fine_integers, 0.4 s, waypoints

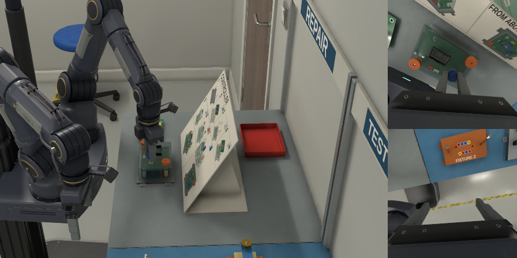R 251 -497 1065, 0 0 -100, 0 -100 0, 110. L 352 -48 936, 0 -1 -100, 54 -84 0, 21. Base. Camera 596 -1493 2002, -6 83 -55, 100 7 0
25097,-49744,106541,-31412,7,-10,11000,35162,-4831,93590,30124,8781,-89,2050,0,0,0

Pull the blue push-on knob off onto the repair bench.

25117,-49751,106529,-31404,2,15,11000,33959,-7377,96215,30164,8794,46,1000,24,-14,-3
